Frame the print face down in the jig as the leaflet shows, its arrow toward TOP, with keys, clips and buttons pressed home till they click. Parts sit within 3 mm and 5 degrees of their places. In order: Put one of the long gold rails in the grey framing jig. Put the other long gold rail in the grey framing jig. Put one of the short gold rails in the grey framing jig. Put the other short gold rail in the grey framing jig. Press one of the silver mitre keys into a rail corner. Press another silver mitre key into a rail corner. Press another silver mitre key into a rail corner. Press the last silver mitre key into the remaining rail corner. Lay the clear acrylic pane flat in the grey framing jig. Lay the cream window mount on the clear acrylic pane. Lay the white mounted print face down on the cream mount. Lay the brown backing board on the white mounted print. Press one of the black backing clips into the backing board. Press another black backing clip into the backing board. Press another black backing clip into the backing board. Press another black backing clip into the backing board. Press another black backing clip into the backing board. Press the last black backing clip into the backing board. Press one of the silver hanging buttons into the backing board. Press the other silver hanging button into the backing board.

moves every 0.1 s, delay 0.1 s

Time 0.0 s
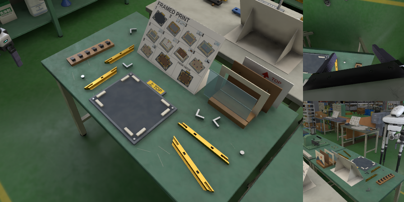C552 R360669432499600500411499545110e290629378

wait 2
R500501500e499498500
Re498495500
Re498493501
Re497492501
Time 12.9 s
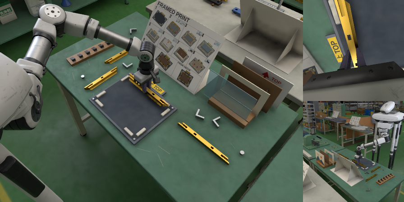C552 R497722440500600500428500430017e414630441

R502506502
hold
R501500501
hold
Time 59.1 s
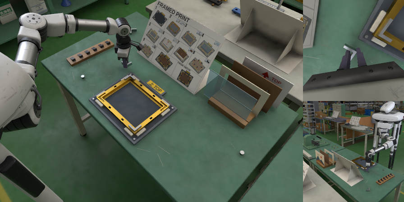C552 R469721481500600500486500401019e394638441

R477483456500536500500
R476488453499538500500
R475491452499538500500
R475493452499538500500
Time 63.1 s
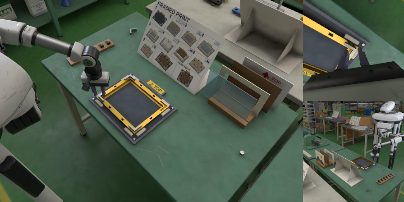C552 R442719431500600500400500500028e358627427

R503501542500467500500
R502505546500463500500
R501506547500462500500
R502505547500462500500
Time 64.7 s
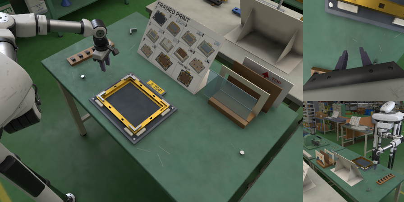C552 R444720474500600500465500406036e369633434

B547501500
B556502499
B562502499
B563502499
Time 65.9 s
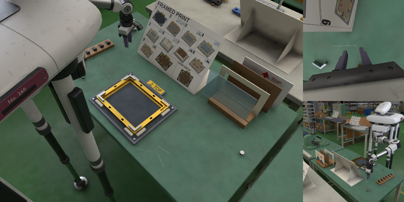C552 R470720521500600500465500406036e395633481

hold
hold
hold
hold
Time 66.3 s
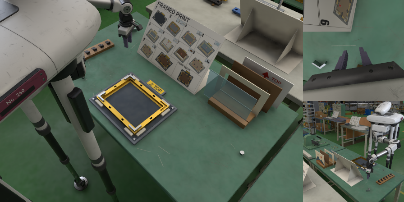C552 R470720520500600500465500406036e395633480

R496498511500491500500
R493496523500481500500
R491495532500473500500
R492496537500468500500
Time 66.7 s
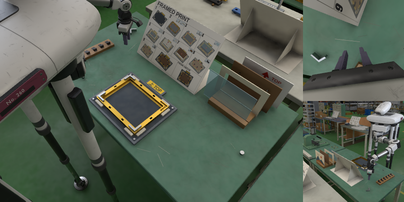C552 R468719527500600500482500402036e395633481

R496498540500465500500
R501500540500465500500
R505500540500466501500
R508499539500466501500
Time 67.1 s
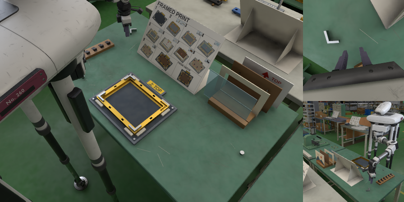C552 R467718544500600500532500405036e402635484

R509498538500467500500
R508499535501469500500
R506505527501476501500
R504510517501485501500
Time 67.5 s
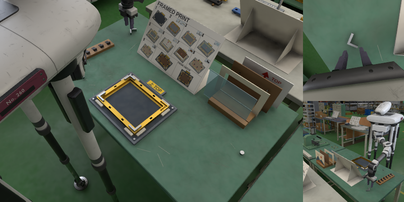C552 R470717559500600499572499430036e417639488

R503509508501493500500
hold
hold
R500500500
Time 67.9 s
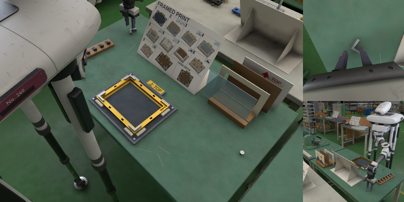C552 R471720562500600500578500438036e423643488

hold
hold
R500508500500501500500
R501516500
R501519499499501500500
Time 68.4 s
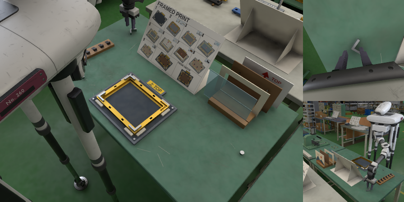C552 R471722562500600500577500437036e423643488

R501516499
R500509500
hold
hold
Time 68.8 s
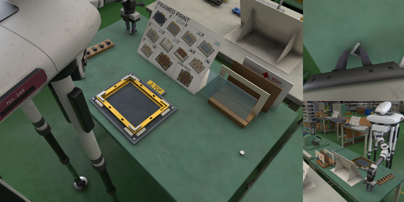C552 R471728562500600499577499436036e424647489

R500500500500500500464
hold
hold
hold
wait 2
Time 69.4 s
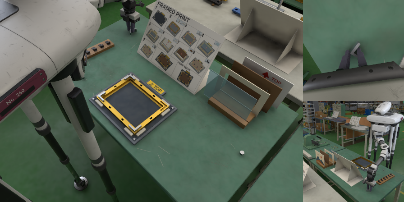C552 R471728562500600499577499436020e424647489

hold
hold
R498490495500504500500
R496482489501509500500
R491483474501520500500
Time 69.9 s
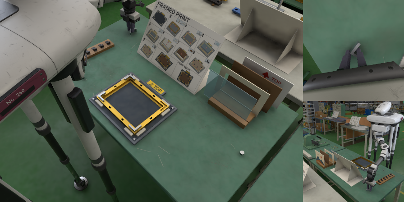C552 R471727561500600499576500435019e423646488

R487491460500530500500
R484496451499537500500
R484496448499539499500
R484494448499540499500
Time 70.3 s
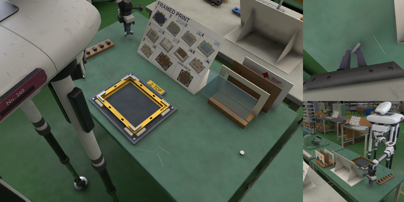C552 R466722547500600501545501411019e405638485

R483493448499540500500
R483492448499540500500
R483491448499539500500
R484490448499539500500
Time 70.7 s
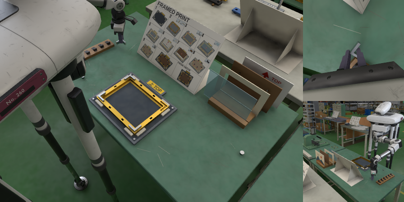C552 R459720524500600501488501401019e388631477

R484490450499538500500
R487492458499532500500
R490494469499525500500
R495497483499514500500
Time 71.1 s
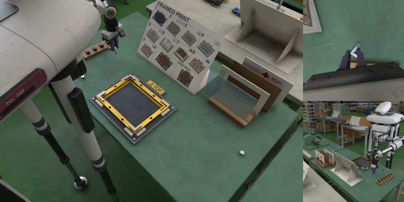C552 R453716504500600500440500420019e376626468

R498499494500505500500
hold
hold
hold
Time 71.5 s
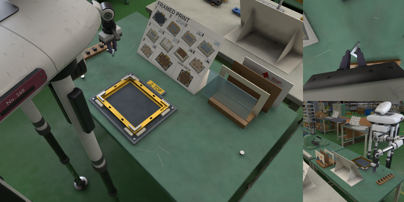C552 R451715499500600500430500429019e374625466

B499497498
B498491494
B497485490
B496479486
B495473483
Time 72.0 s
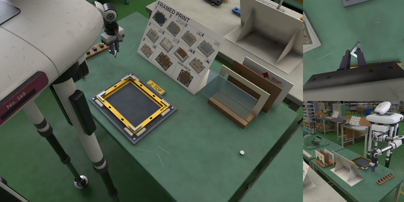C552 R456715496500600500429500429019e378625464

B494468480
B494464477
B493461475
B492459473
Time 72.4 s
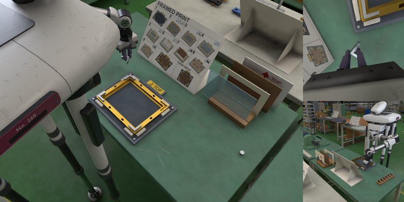C552 R474715484500600500425500434019e395625456

B492458473
B492458473
B492459473
B493461474
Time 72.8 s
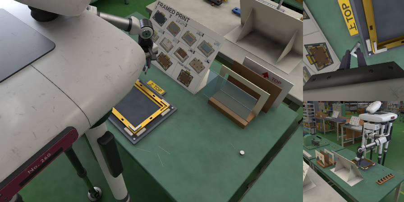C552 R498715466500600500420500440019e417625444

B493463476
B494466478
B495471480
B496476484
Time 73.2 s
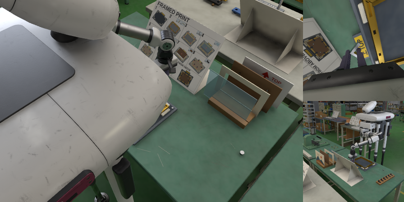C552 R519715448500600500416500446019e436625432

B496482488
B498487492
hold
hold
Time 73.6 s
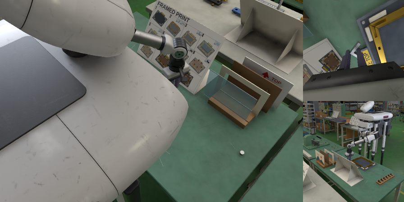C552 R529715437500600500414500449019e446625425

hold
hold
hold
hold
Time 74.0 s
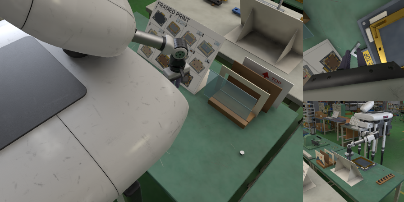C552 R529715437500600500414500449019e446625425

hold
R492501486500511500500
R483501471500523500500
R477500462500531500500
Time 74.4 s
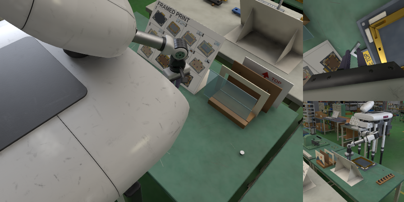C552 R528715435500600500411500454019e445624424

R477499460500533500500
R483504469500525500500
R489509481500515500500
R495508491499507500500
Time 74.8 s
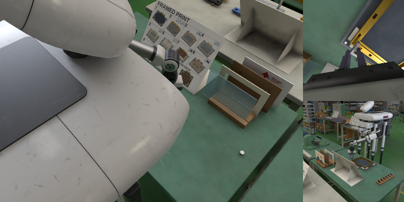C552 R520716420500600501400500495019e437622419

hold
hold
hold
R500506499500497500500
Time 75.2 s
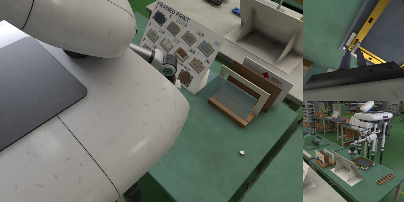C552 R518718418500600500400500501019e436623419

R500511498500495500500
R500513499
R500511500
R500506500
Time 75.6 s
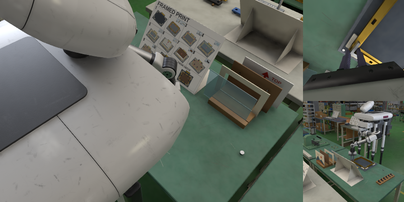C552 R518722417500600500400500497019e437625420

hold
hold
R500505500
R500509500
R500509500
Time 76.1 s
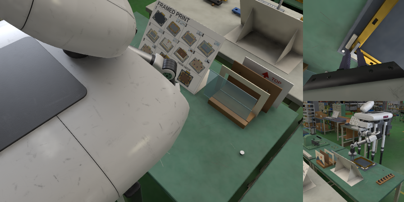C552 R518724417500600500400500497019e437626420

hold
hold
R500505500
R500502500500499500510
R500501500500499500509
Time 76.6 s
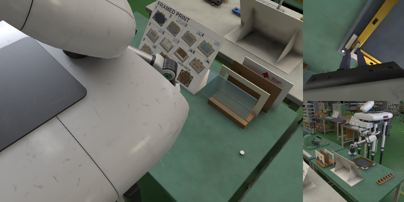C552 R518724417500600500400500497019e438626421

hold
hold
hold
hold
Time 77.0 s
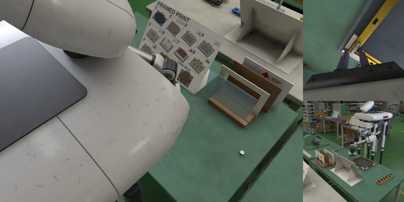C552 R518724417500600501400500496029e438626421

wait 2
R503487499
R508471498500498500507
R523461496500493500500
R538459493499489500500
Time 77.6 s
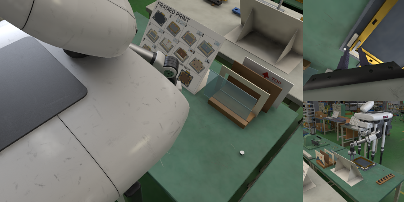C552 R520718417500600501400500495028e438622420

R549461491499487500500
R553463490500485500500
R555465489500484500500e550494516
R555467490500484500500e549505516
